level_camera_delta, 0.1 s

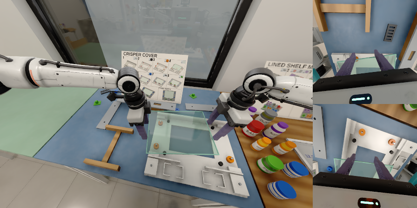R 254 418 252, -12 99 0, -2 -1 -100, 70. L -50 421 258, 11 99 -1, 2 1 100, 70. Base. Camera 497, 0 71 71, 100 0 0

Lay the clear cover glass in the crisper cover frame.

R484497500501500505501 L516495499500499494501 B504500450
